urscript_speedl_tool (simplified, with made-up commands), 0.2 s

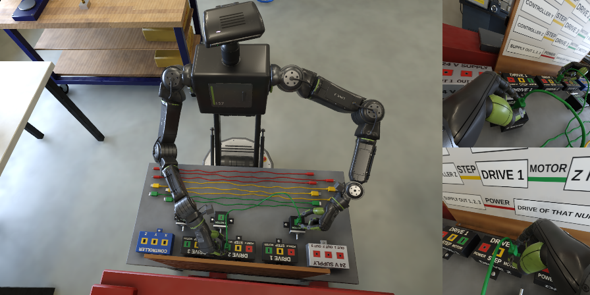R -64 1071 146, 66 75 -4, -5 -2 -100, 4, tips 16 35 124, 15 63 124, 6 45 62, -10 43 55, -22 42 50. L 230 1062 233, -86 51 8, 11 3 99, 5, tips 16 -34 124, 15 -62 126, 7 -45 62, -10 -44 55, -22 -42 51. Base. Camera 1137, -7 88 47, 100 8 0

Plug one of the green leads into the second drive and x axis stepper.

right: speedl(in_tool([-0.008, 0.002, 0.011, 0.00, 0.00, 0.00]), a=5)
right: rq_move(255)
right: set_thumb([0.000, 0.000, 0.000])
right: set_index([0.000, 0.000, 0.000])
right: set_middle([0.000, 0.000, 0.000])
right: set_ring([0.000, 0.000, 0.000])
right: set_little([0.000, 0.000, 0.000])
left: speedl(in_tool([-0.007, 0.001, 0.006, 0.00, 0.00, 0.00]), a=5)
left: rq_move(255)
left: set_thumb([0.000, 0.000, 0.000])
left: set_index([0.000, 0.000, 0.000])
left: set_middle([0.000, 0.000, 0.000])
left: set_ring([0.000, 0.000, 0.000])
left: set_little([0.000, 0.000, 0.000])
set_base([0.000, 0.000, 0.00])
